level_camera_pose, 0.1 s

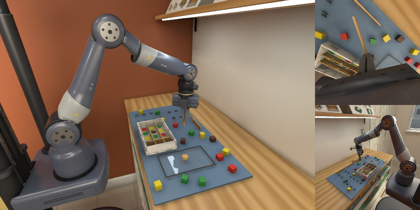R 107 407 703, -1 100 -3, 93 0 -37, 3. Base. Camera 509, -2 42 91, 100 5 0
R527602426499600497593500463003 B500500500

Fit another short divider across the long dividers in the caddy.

R519602424497600496586500449000
